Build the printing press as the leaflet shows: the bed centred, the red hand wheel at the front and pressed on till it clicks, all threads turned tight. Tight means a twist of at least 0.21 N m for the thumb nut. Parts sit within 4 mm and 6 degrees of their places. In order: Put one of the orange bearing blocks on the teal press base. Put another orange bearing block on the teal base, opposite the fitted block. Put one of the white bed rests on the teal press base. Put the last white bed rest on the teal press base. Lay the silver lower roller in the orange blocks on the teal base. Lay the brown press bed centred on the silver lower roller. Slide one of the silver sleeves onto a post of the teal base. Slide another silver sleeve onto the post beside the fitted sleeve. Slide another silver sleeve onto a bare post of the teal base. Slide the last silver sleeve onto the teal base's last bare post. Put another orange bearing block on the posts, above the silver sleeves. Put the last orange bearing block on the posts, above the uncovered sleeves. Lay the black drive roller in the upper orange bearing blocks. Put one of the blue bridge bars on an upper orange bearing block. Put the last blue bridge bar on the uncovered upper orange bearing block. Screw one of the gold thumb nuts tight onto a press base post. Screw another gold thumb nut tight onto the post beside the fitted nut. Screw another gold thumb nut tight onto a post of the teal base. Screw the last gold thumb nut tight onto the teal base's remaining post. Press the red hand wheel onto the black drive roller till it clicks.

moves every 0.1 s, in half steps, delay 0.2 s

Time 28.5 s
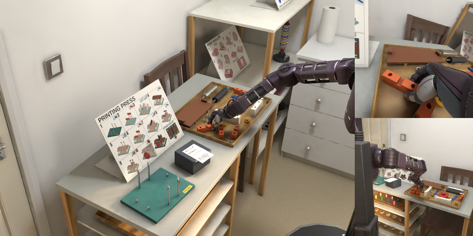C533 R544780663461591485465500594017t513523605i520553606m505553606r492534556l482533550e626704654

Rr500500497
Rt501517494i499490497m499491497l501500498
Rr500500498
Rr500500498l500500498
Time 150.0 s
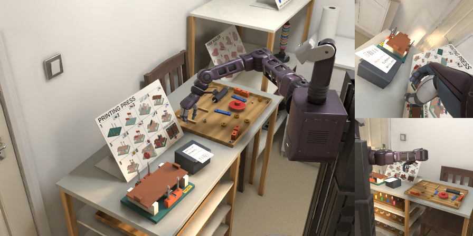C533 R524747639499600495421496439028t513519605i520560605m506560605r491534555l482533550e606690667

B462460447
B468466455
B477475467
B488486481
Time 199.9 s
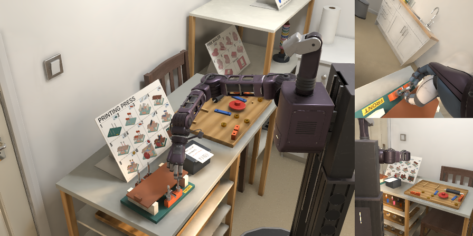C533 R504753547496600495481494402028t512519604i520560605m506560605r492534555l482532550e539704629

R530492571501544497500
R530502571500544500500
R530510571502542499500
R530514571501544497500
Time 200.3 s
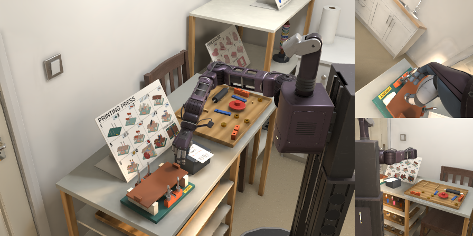C533 R509748561495600496455494411028t512519604i520560605m506560605r492534555l482532550e546697643

R530518571501544497500
R530518571502544499500
R530518571502544499500
R530516571502542499500
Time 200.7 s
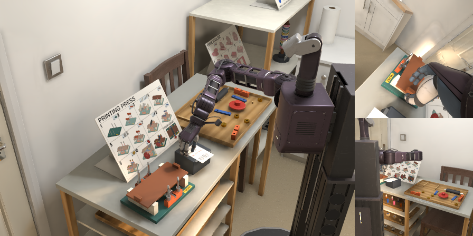C533 R515751575495600498431495428028t512519604i520560605m506560605r492534555l482532550e555700655

R530518571501542497500
R530518571502542499500
R527518570500544500500
R528518572500544500500e558500530
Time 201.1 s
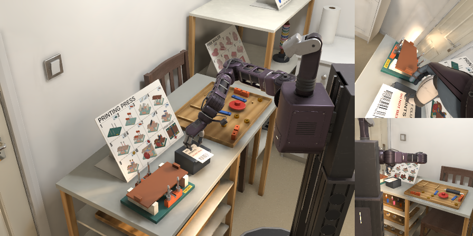C533 R520754590496600499414496450028t512519604i520560605m506560605r492534555l482532550e566703663

R528518572501544497500e554494525
R528518572501544497500
R528518572502544499500
R528518572502544499500
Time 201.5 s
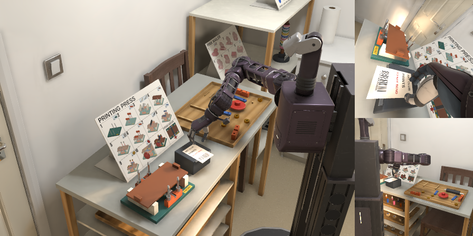C533 R526758606496600500402496481028t512519604i520560605m506560605r492534555l482532550e580703671

R530518571502542499500
R528518572499542498500
R529518574500542500500
R528518575500542500500
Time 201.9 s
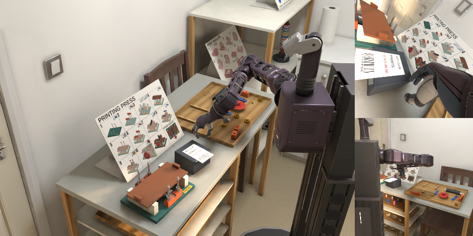C533 R531761618497600502400497506028t512519604i520560605m506560605r492534555l482532550e587702673

R528520572502538499500
R526518564501530497500
R519514549502518499500
R513510532500510500500
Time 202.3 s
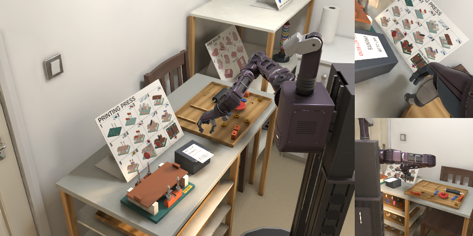C533 R536765634498600502406497534028t512519604i520560605m506560605r492534555l482532550e599699676

R507506515
hold
hold
hold
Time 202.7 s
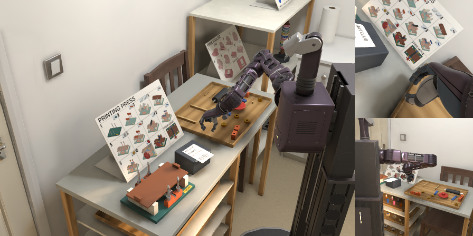C533 R538767639498600502408497538028t512519604i520560605m506560605r492534555l482532550e602698677

hold
B499499500
B492495500
B480487500
B467478500
B459473500
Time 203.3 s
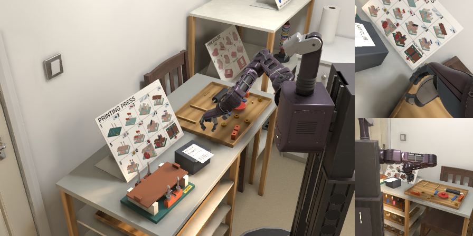C533 R539767639498600502408497538028t512519604i520560605m506560605r492534555l482532550e603698678

B457472499
B463476499
B474483500
hold
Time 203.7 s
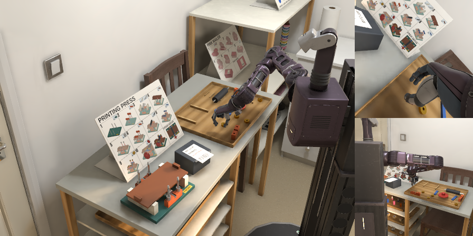C533 R558767651498600502408497538028t512519604i520560605m506560605r492534555l482532550e624698689

hold
hold
hold
hold
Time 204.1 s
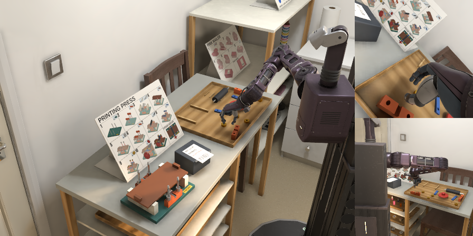C533 R562767653498600502408497538028t512519604i520560605m506560605r492534555l482532550e626698691

hold
hold
hold
R506496513500504500500
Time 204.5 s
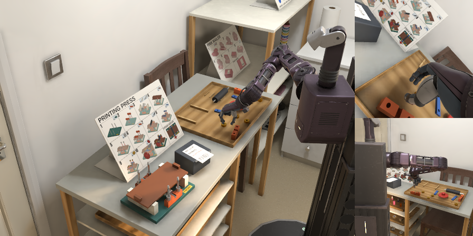C533 R562767653498600502408497538028t512519604i520560605m506560605r492534555l482532550e626698691

R513494532500510500500
R522492557500522500500
R526492571500532500500t500499500
R528494579500538500500t500504500i499498500m500498500
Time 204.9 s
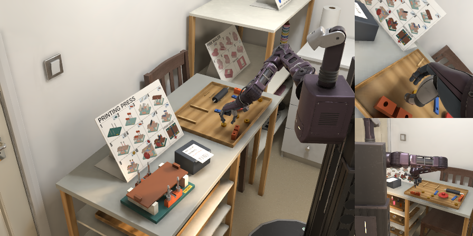C533 R563766655498600502409497541028t512519604i520560605m506560605r492534555l482532550e629697691

R529496576500542500500t500501500i500499500m500499500
R527498573499542498500t500504500i500498500m500498500
R527498573499544498500t500499500i500501500m499500500
R526498571502542499500i500500501
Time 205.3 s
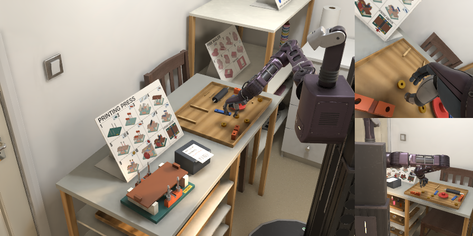C533 R568765670498600502420497561025t513521604i520558605m506559605r492534555l482532550e637692692

R527498570502544499500i500501500
R526498569500542500500
R526498571500542500500i500500499m501500500
R526498571500542500500
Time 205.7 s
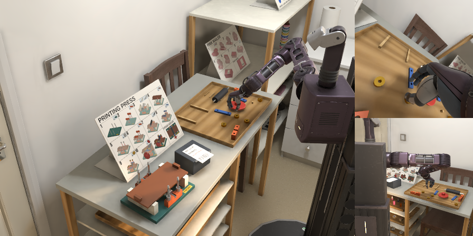C533 R573765684499600502441498581026t512520604i520559606m505559605r492534555l482532550e641689691

R526498571500544500500
R526498571500544500500
R526498571502544499500
R525498570502542499500
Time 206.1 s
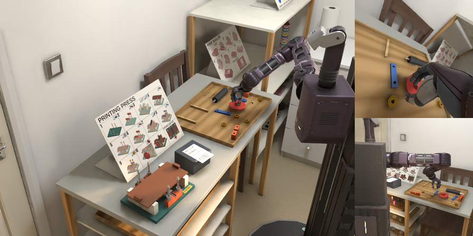C533 R578765698500600501466499594026t512520604i520559605m506559605r492534555l482532550e644687691

R525498570500542500500
R525498570500542500500
R526498571500542500500
R526498571500542500500
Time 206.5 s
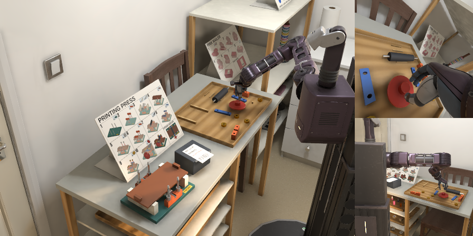C533 R583765712500600501494499600026t512520604i520559605m506559605r492534555l482532550e644687691

R526498571500542500500
R527498570500544500500
R525498570500542500500
R525502570500542500500
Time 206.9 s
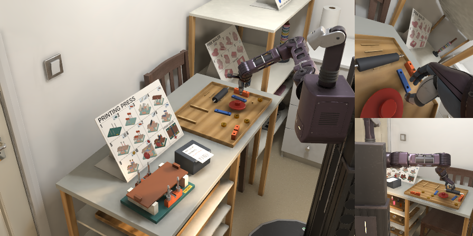C533 R588765726500600500522500598026t512520604i520559605m506559605r492534555l482532550e642688691

R525504567502540499500
R522510557502536499500
R517514546502528499500
R512518530500518500500
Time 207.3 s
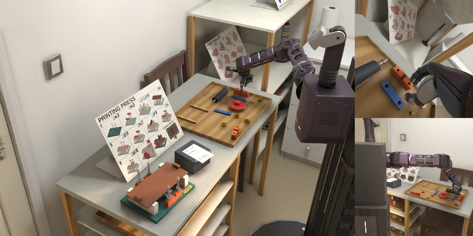C533 R592765740500600499548501588026t512520604i520559605m506559605r492534555l482532550e637691692

R508518516503510501500
R504512507
R500504500502502499500
R499500498
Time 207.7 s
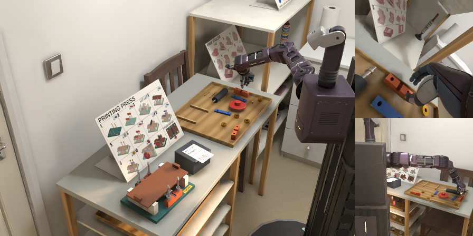C533 R595769747500600499560500580026t512520604i520559605m506559605r492534555l482532550e631695692

R498498497500500500500
hold
hold
hold
hold
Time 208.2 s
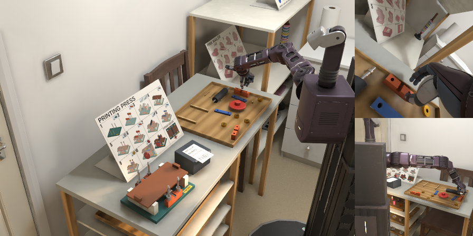C533 R595769747500600500561500579026t512520604i520559605m506559605r492534555l482532550e630695692

hold
hold
R498498497
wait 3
R502504499
R502508499498500501500
R502510496
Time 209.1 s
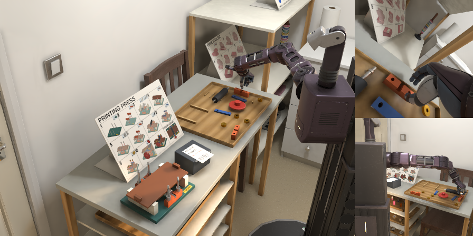C533 R595769747500600500561500579026t512520604i520559605m506559605r492534555l482532550e630695691

R502510496
R502518496
R501528497
R499530498
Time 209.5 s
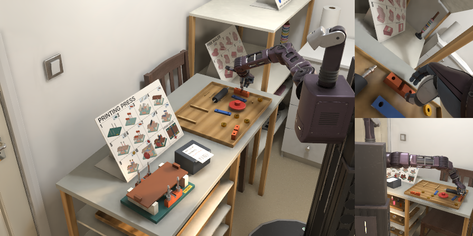C533 R595771747500600499561501579026t512520604i520559605m506559605r492534555l482532550e630696691

R499524498t500504500i500497500m500495500
R503514501
R504508502i500496500
R504504502t500503500i500497500m500497500
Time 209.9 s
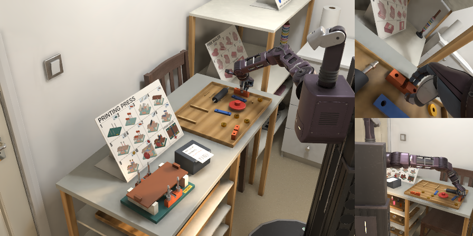C533 R595777747500600499561501579023t512522604i520558605m506557605r492534555l482532550e627698691

Rt500498500i500497500
Rt500501500i500501500
Rt501506499i499499500m499497499r500500499l500501499
Rt501512497i499497499m499496498r500500497l501500498
